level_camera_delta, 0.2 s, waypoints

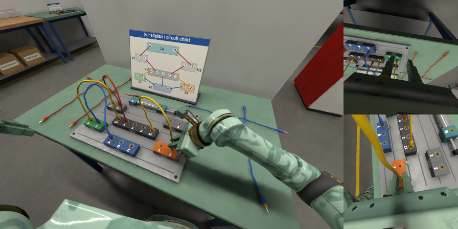R 4 405 228, -58 78 24, 36 -2 93, 13. L -466 322 230, 20 90 38, -89 1 46, 34. Base. Head 12 47. Camera 501, 0 74 68, 100 0 0

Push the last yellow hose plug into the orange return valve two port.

R498509501499500501488 L500500500501500500501 B500500500 E500500
